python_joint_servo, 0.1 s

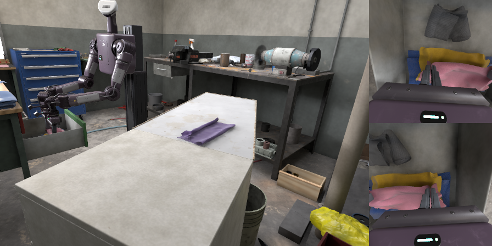R joints 21 0 -19 66 -33 -81 50, 531 -78 562, 7 0 -100, 1 -100 0, 3. L joints 17 -2 -17 70 -17 -83 34, 530 91 563, 7 0 -100, 1 -100 0, 4. Torso joints 591. Base. Camera 819 1631 1160, -63 -69 -34, -75 66 4
right.servo_j([0.369, -0.009, -0.324, 1.154, -0.582, -1.418, 0.880])
right.gripper.move(0.003)
left.servo_j([0.305, -0.031, -0.295, 1.222, -0.293, -1.452, 0.596])
left.gripper.move(0.004)
torso.move(0.591)
base.move(0.000, 0.000, 0.000)

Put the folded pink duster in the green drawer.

right.servo_j([0.415, -0.013, -0.333, 1.060, -0.565, -1.374, 0.864])
right.gripper.move(0.001)
left.servo_j([0.347, -0.040, -0.287, 1.133, -0.289, -1.414, 0.584])
left.gripper.move(0.003)
